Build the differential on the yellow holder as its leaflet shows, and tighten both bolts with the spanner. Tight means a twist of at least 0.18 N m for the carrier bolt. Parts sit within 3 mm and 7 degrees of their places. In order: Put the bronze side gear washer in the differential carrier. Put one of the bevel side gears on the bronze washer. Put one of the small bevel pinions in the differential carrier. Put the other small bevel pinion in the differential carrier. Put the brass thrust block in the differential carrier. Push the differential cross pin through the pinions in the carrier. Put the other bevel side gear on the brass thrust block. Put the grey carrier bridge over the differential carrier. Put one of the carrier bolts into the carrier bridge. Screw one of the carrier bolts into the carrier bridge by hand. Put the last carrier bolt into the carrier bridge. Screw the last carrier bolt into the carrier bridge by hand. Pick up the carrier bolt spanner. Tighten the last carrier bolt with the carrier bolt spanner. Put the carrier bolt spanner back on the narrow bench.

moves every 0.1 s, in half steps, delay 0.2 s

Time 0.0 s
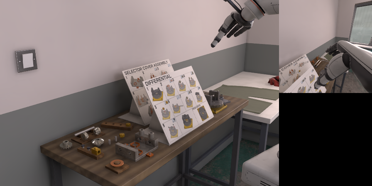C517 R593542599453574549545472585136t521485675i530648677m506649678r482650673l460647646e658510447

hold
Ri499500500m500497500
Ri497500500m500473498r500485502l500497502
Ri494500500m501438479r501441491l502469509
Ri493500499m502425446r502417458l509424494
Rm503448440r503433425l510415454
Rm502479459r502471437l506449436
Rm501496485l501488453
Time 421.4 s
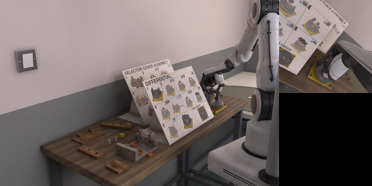C517 R598626645494600506423491563000t524551655i526580657m509561595r486557585l470557577e621511536

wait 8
Rt500502499i500498499m500500502r500500501l500500501
Rt500496500i500504500m500500503r500499503l500499502
Rt499495500i502505500m500500504r500499504l500499503
Rt495497500i505503500m500500504r500500504l501499503
Rt490501500i509499500m500500503r500500503l501500503
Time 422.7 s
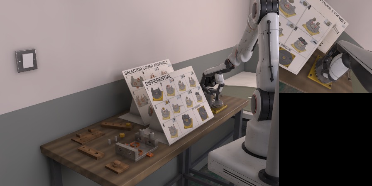C517 R598626645494600506423491563002t524549655i526582656m509563596r486558585l469558576e621512537

Rt488505500i510495500m500500503r500500503
Rt492506500i507494500l500500502
Rt498506500i502494500m500500502r500500502
Rt504507499i497494498
Rt506508499i495493498m500500501
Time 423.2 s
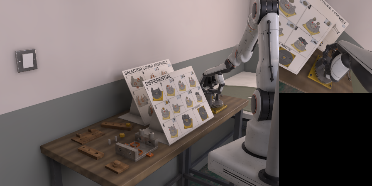C517 R598626645494600506423491563000t511552655i539578657m509563601r486558590l469557581e621511536

Rt506505499m500500501r500500501l501500501
Ri497497499
Rt506503498i496498498m500500501
Rt507503498
Rt508503497i496498497r500500501
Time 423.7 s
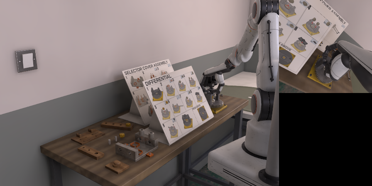C517 R598626645494600506423491563000t514555656i535576657m509563602r486558591l470557582e621511536

Rt508503497i495497497
Rt508504497i495497497m500500501
Rt507504498
Rt506505498i499495498l500500501
Rt503499500i499501500
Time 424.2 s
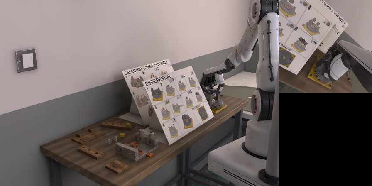C517 R597626645494600506423491563000t523552655i527580657m509563603r487558592l470557582e621511536

Rt501496500i498504500
Rt500495500i499505500
Rt496496500i502504500
Rt491500500i508500500
Rt488504500i512496500
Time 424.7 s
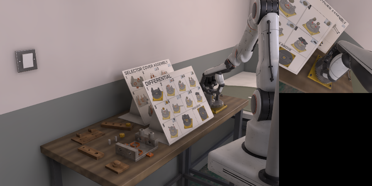C517 R598626645494600506423491563004t525548655i526584657m509563603r487558592l470557583e621512537

Rt489506500i510494500
Rt495506500i505494499
Rt501506500i498494499
Rt505508499i495493498
Rt506505499
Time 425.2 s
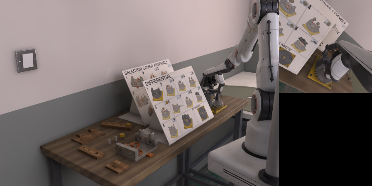C517 R598626645494600506423491563000t511553655i539578656m509563603r487558592l470557583e621511536

Rt506504499
Ri497498498
Rt508503498i496498498
Rt509502498i495498498
Rt511502498i495497498
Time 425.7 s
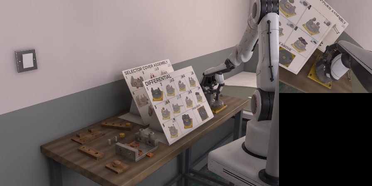C517 R598626645494600506423491563000t512555655i534577657m509563603r487558592l470557583e621511536

Rt513503498i496497497
Rt510504497i496496497
Rt507505498
R501502498t504505498
Rt503503498i500498498
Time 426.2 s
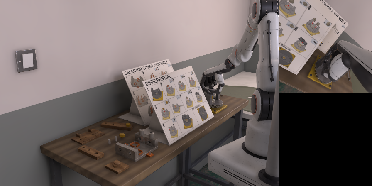C517 R597626645494600506423491563000t523551655i526580657m509563603r487558592l470557583e621511536

Rt502498499i500503500
Rt501495499i499505500
Rt500495500i499505501
Ri500503500
Rt499499500
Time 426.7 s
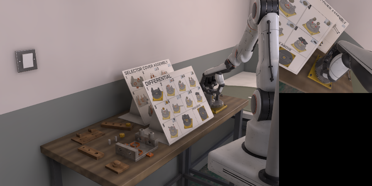C517 R598626645494600506423491563005t525547654i525584657m509563603r487558592l470557583e621512537

hold
Rt500501500
Rt500501500i499501500m500499501r500499501l500499501
Rm499499502r499499501
Ri499500500l500499502
Rt500505500i501495500
hold
Ri501495500
Rt500503500i500495500
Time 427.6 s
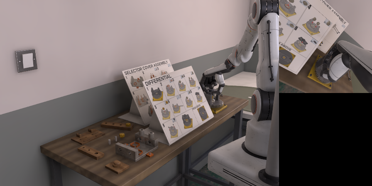C517 R598626645494600506423491563000t525551654i526582657m508562605r486557594l470556585e621512537

Rt500499500i500499500
Rt500501499i500498498m500500498r500500498l501500498
Rt500502498i500497497m501500495r500500496l501500496
Rt500503498i500496498r500500496
Rm500500495r500500496l501501496
Rt500504498m500500496r500500496l501501496
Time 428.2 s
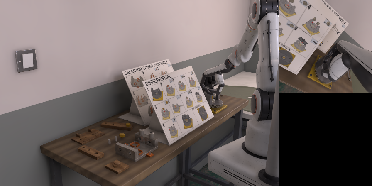C517 R598626645494600506423491563000t525551654i526580656m509562601r486557590l470556581e621512537

Ri501496499m500500496r500501496
Rm500500496r500501496l500501497
Rm500500496r500501496l500501497
Rm500500496r500501496l500501497
Rm500501496r500501497l500501497
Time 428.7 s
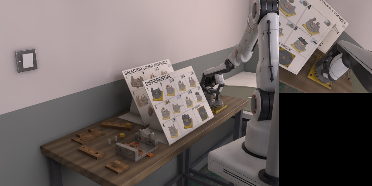C517 R598626645494600506423491563000t524551654i526580656m509562594r486558584l470558576e621512537

hold
Rm500502498r499502498l500501498
hold
hold
Rr500502499
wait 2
Rm500500501r500499501l500500501
Rt500497500i500503500m500500503r500499502l500499502
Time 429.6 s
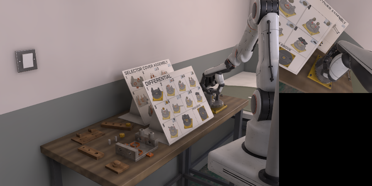C517 R598626645494600506423491563000t524551654i526580656m509564590r486561579l469560572e621512537

Rt499495500i500505500m500499504r500499503l501499503
Rt496496500i504504500m500499504r500499503l501499503
Rt492500500i508500500m500500503r500499503
Rt489504500i511496500m500500502r500500503l500500502
Rt490506500i508494500m500500502r500500502
Rt496506500i503494500m500500502r500500502l501500502
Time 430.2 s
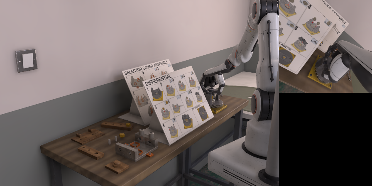C517 R598626645494600506423491563003t516549654i535583656m509564595r486559584l469558576e621512537

Rt502507499i498494499
Rt505508499i495493498m500500501
Rt506505499m500500501r500500501
Ri497497499l500500501
Rt507503498i497497498m500500501
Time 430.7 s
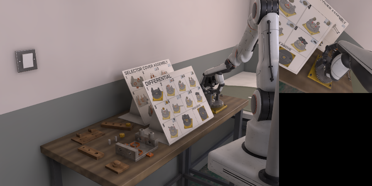C517 R598626645494600506423491563000t513556654i535575656m509564598r486559587l469558578e621511537

Rt508503498i496498498
Rt509503498i496498497
Rt510503498i496497497m500500501
Rt510504497i495496496
Rt509504497i496495497r500499501
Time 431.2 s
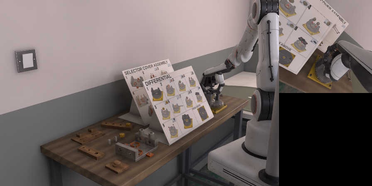C517 R598626645494600506423491563000t518553655i531579657m509564598r486559587l469558579e621512537

hold
Rt504506498
Rt502503498i499498498
Rt502498499i499503499
Rt502496499i499504499
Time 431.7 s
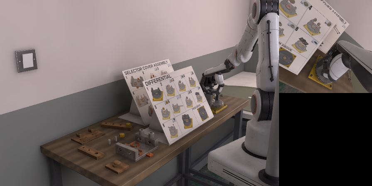C517 R597626645494600506423491563000t525551654i526581657m509564599r486558588l469558579e621511536

hold
Rt499497500
Ri501501500
hold
Ri499500500
Rt500501501i499501500m500499505r500500503l500499502
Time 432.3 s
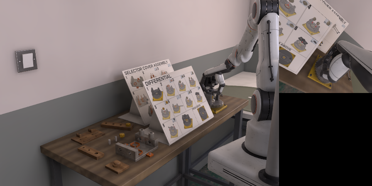C517 R598626645494600506423491563007t525546654i526585656m509564599r486558588l469558579e621512537

Rm499500503r500498505l501498504
Rt500500501i500502501m499500503l501498504
Rt499497500i499504500m500500502r500500503l501499503
hold
Rt500498500m500499502
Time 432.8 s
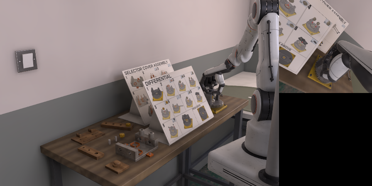C517 R598626645494600506423491563008t525546655i525587657m509563603r486557593l470556584e621512537

hold
hold
R499492497
R501482498
R504470502
R508464507
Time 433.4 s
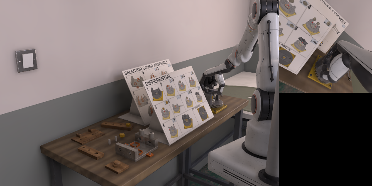C517 R598625645494600506423491563011t524544655i525590656m509562605r486557594l470556584e621511536

R511464513
R514470517
R513478514
R509486509
hold
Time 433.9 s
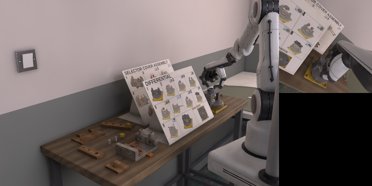C517 R600617648494600506423491563011t525544655i525590656m509562605r486557594l470556584e621511535

hold
R501498498
hold
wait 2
B500496500
B500485500
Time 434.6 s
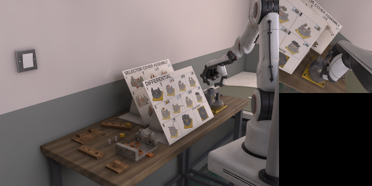C517 R601616649494600506423491563011t525544655i525590656m509562605r486557594l470556584e622511536

B501471500
B501457500
B502448500
B502444500
B501444500
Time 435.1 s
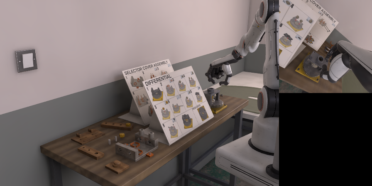C517 R615616660494600506423491563011t525544655i525590656m509562605r486557594l470556584e635511546

B501451500
B501460500
B501474500
B500487500
hold
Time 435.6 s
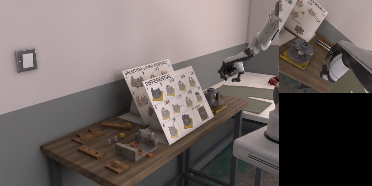C517 R634616675493600506423491563011t525544655i525590656m509562605r486557594l470556584e655511562

hold
hold
hold
hold
hold
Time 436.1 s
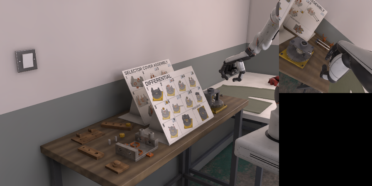C517 R635616675494600506423491563011t525544655i525590656m509562605r486557594l470556584e655511562

hold
R499506497e500508500
R501522498e500524500
R501538498e499538502
R501550498e501544503
R499548497e501544503
R499542497e500542500
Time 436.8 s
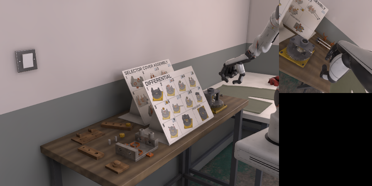C517 R635624675494600506423491563011t525544655i525590656m509562605r486557594l470556584e655518563

R499538497e500540500
R499536497e500540500
R501524498e500536496
hold
hold
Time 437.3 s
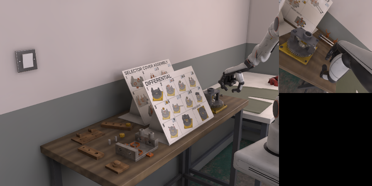C517 R635634675494600506423491563011t525544655i525590656m509562605r486557594l470556584e655529562

hold
hold
hold
R496498507500508500500t500499500
R495498518498516499500
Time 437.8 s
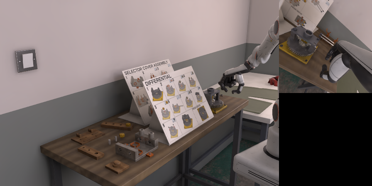C517 R635634675494600506423491563011t525544655i525590656m509562605r486557594l470556584e655530562

R493496526496526498500
R489494533496532498500
R488492534497534496500
R490492535497536496500
R489492537499536497500
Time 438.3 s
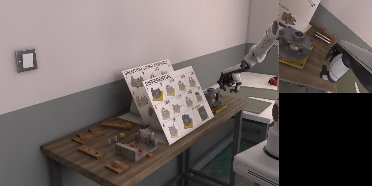C517 R633634682496600503438495578011t524543655i525590656m509562605r486557594l470556584e653530563

R489494537499534497500
R488494539500536496500
R488494539500536496500
R488494539499536497500
R491496538499536497500
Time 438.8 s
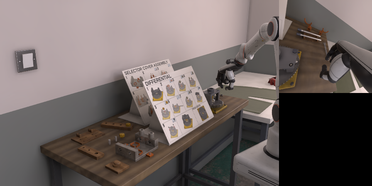C517 R630633694498600500472499596011t525543655i525590656m509562605r486557594l470556584e649532567

R489500537502534496500
R489500537502536496500
R490502535501536498500
R491502538501534498500
R491504538502536496500
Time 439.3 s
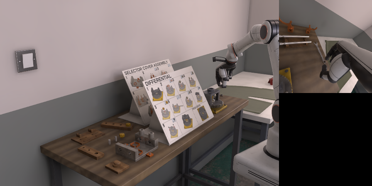C517 R627633703499600499502501600012t525543655i525590656m509562605r486557594l470556584e644537574

R491504538502536496500
R492504536502536496500
R491506538502536496500
R490506535502534496500
R492506532501530498500
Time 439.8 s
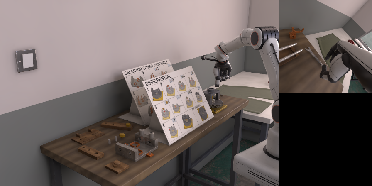C517 R625635714499600499536501593012t525543655i525590656m509562605r486557594l470556584e637546585

R495504522501522498500
R495502513501514498500
R497498505
hold
hold
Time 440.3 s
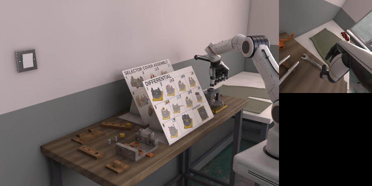C517 R623636721500600500555500583012t525543655i525590656m509562605r486557594l470556584e634554592

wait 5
R501496498
hold
hold
hold
R492508502500502500500
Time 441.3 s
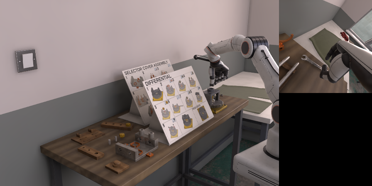C517 R623636721500600500555500584012t525543655i525590656m509562605r486557594l470556584e634554592

R482520508
R470536513500502500500
R467544514500504500500
R477546508
R489540503
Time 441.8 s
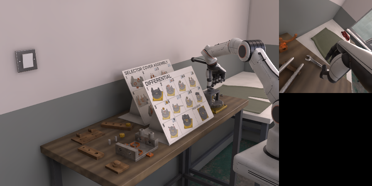C517 R617643724500600499557501582012t525543655i525590656m509562605r486557594l470556584e630561596

R498526499
R501514498
R501504498
hold
hold
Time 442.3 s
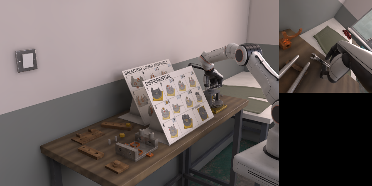C517 R616650725500600500557500582012t525543655i525590656m509562605r486557594l470556584e629564598

hold
R501502498
R499506497
R499510497
R499508497501498498500
R502506496
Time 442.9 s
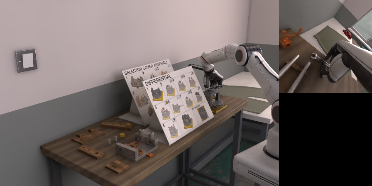C517 R616652725500600500557500582011t525543655i525589656m509562605r486557594l470556584e629565598

R499496497500500500500i500501501
hold
R501498498i500501501
hold
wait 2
R502498496t500505500i500496500
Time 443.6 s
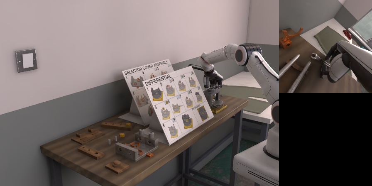C517 R616651725500600500557500582012t525543655i525590656m509562605r486557594l470556584e629564598

Ri500495500
Rt500505500i500495500
Rt500503500i501495500
Ri501495500
Rt500502500i501495500
Rt500503500i500495500
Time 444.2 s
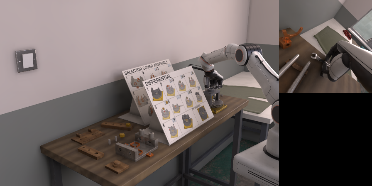C517 R616651725500600500557500582002t525549655i526582656m509562605r486557594l470556584e629564598

Rt500504500i500495500
Rt500499500i499500500
R499502497t500502498i500498498m500500499r500500498l500500499
Rt500503498i500497498m500500495r500500496l500500496
Rr500500496l501500496
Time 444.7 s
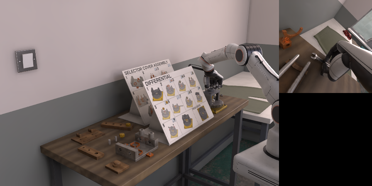C517 R616651725500600500557500582000t524551654i526580656m509562605r486557594l470556584e629564598

R501502498i501496499m500500495r500500496l501501496
Rm500500496r499500496l501501497
Rm500500496r499500496l500501497
R499504497m500500496r500501496l500501497
Rm500500496r500501496l500501497
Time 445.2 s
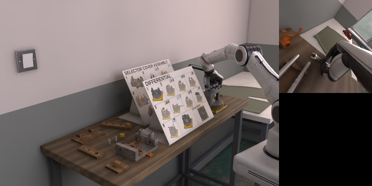C517 R616651725500600500557500582000t524551654i526579656m509562597r486557587l470557578e629564598

hold
Rm500501497r499502498l500501498
hold
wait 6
R501494498
R499490497
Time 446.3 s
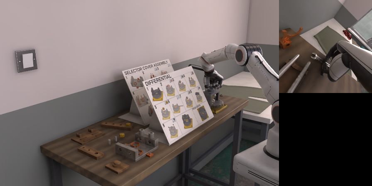C517 R616651725500600500557500582000t524551654i526579656m509563591r485559582l469559574e629564598

R499476497
R501460498
R501438498
R501426498
R501414498
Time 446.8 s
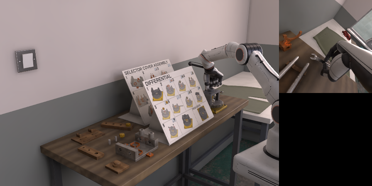C517 R616642725500600500557499582000t524551654i526579657m509563591r485559582l469559574e629562596

R502412496
R501412489500498500500
R505418478500494500500
R510430456500486500500
R517446436501478498500
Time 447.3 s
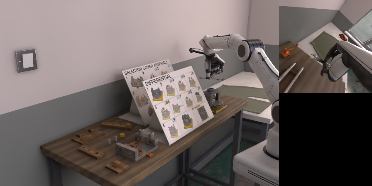C517 R616621723500600501555499584000t524551654i526579657m509563591r485559582l469559574e631556592

R517470432501472498500
R516486433502466501500
R516496433502464501500
R517496434502464501500
R517498436502464501500
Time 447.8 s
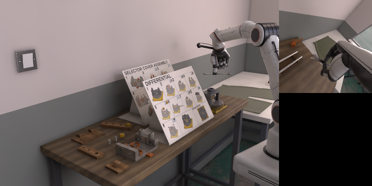C517 R621614706501600503529497596000t524551654i526579657m509563591r485559582l469559574e639535571

R516498438502464501500
R517498436502464501500
R518500434503466504500
R518510430501468503500
R519520431501472503500
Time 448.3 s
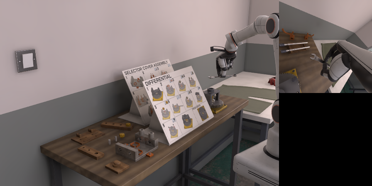C517 R625614689500600507495493600000t524551654i526579657m509563591r485559582l469559574e646526553

R514520446499482502500
R510514465499490502500
R504506484
R501504494497498501500
Rt501504499i500496498r500501499
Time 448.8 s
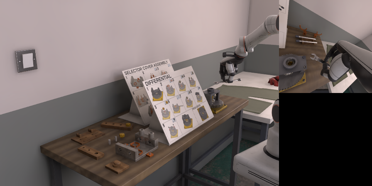C517 R628618676498600508480492598000t524551654i526579657m509563591r485559582l469559574e649523543

hold
R501496498499500502500
hold
hold
hold
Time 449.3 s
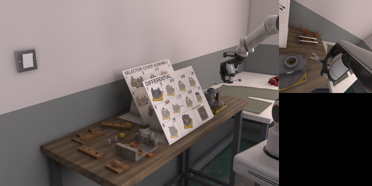C517 R628618676497600507480493598000t525551655i526579657m509563591r486560582l469559574e649523543

R496506498
R493512496498498499500
R487520495496498500500
R485522494496498500500
R489518494
R497510496
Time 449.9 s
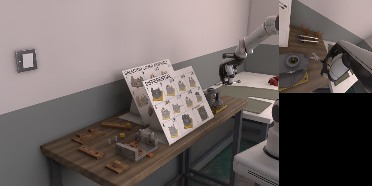C517 R626622676498600505478495598000t525551655i526579657m509563591r486560582l469559574e648524546

R499506497
R499504497
R499502497
R501500498
hold
